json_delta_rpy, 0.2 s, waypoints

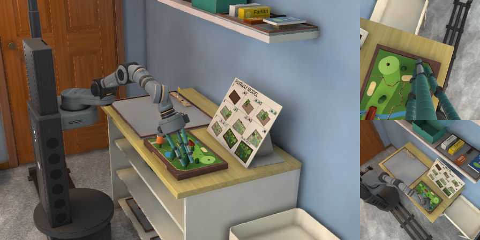R 323 -704 61, 21 -43 -88, -55 -79 26, 27. Base. Camera -504 -2200 975, 43 81 -39, 88 -47 0

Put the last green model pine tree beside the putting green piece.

{"arm": {"position": {"x": 0.0, "y": 0.0, "z": -3.0}, "grip": 0.17}}
